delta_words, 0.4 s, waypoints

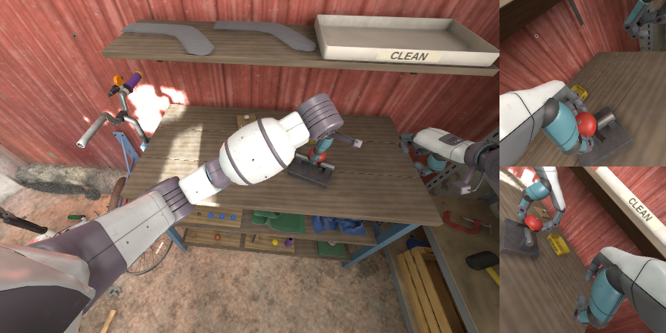R 496 486 407, 16 94 31, -35 -24 91, 18, tips 24 32 133, 25 85 135, 9 54 93. L 232 526 469, 0 100 0, -48 0 -88, 50, tips 22 -22 153, 34 -92 155, 9 -93 154. Base. Camera 1438, 0 79 61, 100 0 0

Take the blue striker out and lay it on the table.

R left 11 down 1 away 3 cw 1 tipleft 1 close 3t500501500i500499500m500500500 L left 1 up 10 tipaway 0 close 14t502476495i498512498m500513497 B500500500
